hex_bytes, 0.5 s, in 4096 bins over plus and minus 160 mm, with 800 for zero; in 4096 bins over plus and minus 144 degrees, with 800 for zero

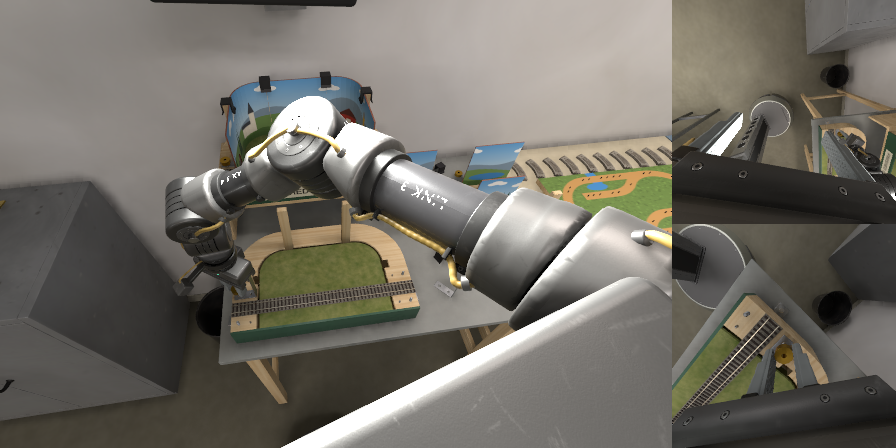R -227 667 338, 0 100 0, -91 0 42, 24. L -478 268 25, 0 100 0, 21 0 98, 110. Base. Head -23 52. Camera 766, 0 79 62, 100 0 0

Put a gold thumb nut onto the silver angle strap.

8017FE891800800800FF3800800800800800800000800800800800800
